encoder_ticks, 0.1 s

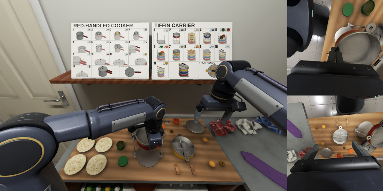R joints 8 5 18 76 -22 103 6, 391 -289 324, 0 0 -100, 0 100 0, 110. L joints -39 27 11 90 -18 80 -25, 355 -37 202, -1 0 -100, 98 17 -1, 3. Torso joints 435. Base. Head 0 31. Camera 62 -1 652, 86 0 -51, 0 -100 0
2141,2100,2258,2913,1802,3214,2118,110,1606,2354,2172,3074,1844,2955,1764,3,435,0,0,2048,2048,2398

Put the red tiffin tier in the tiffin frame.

2141,2100,2258,2913,1802,3214,2118,110,1609,2357,2169,3101,1837,2923,1774,0,435,0,0,2048,2047,2400
